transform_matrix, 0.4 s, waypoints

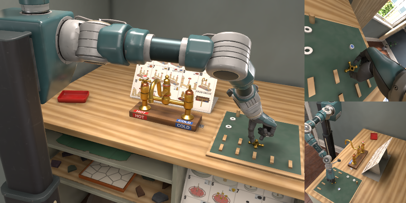R 361 -665 900, -1 0 -100, 60 -80 -1, 16, tips 15 25 124, 15 69 126, 6 43 73, -10 41 64, -21 39 59. Base. Camera -636 -498 1512, 87 22 -45, 25 -97 2
matrix: 0.800 0.600 -0.010 0.361 0.600 -0.800 0.002 -0.665 -0.007 -0.008 -1.000 0.900; gripper: 0.016; thumb: 0.015 0.025 0.124; index: 0.015 0.069 0.126; middle: 0.006 0.043 0.073; ring: -0.010 0.041 0.064; little: -0.021 0.039 0.059
base: 0.000 0.000 0.000

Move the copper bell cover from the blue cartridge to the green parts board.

matrix: 0.799 0.601 -0.010 0.361 0.601 -0.799 0.003 -0.664 -0.006 -0.009 -1.000 0.927; index: 0.016 0.069 0.126; middle: 0.006 0.043 0.074; ring: -0.010 0.040 0.066
